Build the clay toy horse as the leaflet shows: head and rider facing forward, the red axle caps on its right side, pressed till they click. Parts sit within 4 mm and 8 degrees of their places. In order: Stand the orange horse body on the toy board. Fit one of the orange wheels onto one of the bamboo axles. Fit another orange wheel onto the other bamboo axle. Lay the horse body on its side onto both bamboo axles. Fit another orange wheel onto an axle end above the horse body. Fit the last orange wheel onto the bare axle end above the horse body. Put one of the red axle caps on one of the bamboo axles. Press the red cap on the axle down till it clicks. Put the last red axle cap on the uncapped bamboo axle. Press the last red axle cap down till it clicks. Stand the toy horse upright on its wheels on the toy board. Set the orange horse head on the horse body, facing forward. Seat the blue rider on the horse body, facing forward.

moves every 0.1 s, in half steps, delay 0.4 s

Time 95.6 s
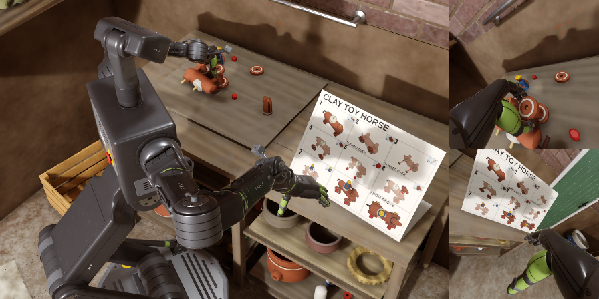C544 R540788500499600499591501541096t515488623i521606624m504606625r487607622l472604602e479714429 L482811687519597516496517402049t514485624i524420625m506422625r490458556l478458551e397771672

L501508502
L503508500
L503508500
hold
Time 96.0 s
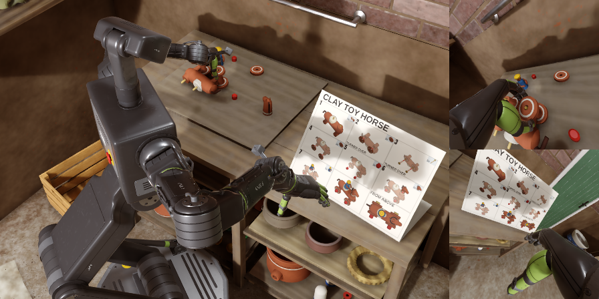C544 R540788500499600499591501541096t515488623i521606624m504606625r487607622l472604602e479714429 L482813688519597516496517402049t514485624i524420625m507421625r490457556l478458551e397772672

hold
L500500500t501487498i499508499m500506499
Lt500496500i500503500m500502500
Lt500501500i500499500m500499500
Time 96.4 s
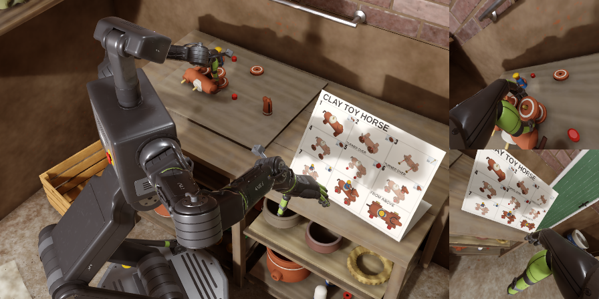C544 R540788500499600499591501541096t515488623i521606624m504606625r487607622l472604602e479714429 L483815688519597516496517402049t514485624i524420625m507421625r490457556l478458551e398773672

Lt500503500i500497500m500497500
Lt500504500i500495500m500495500
hold
Lt500503500i500498500r500501502l500501501
Lt501502500r500502504l500501503
Ll501502506
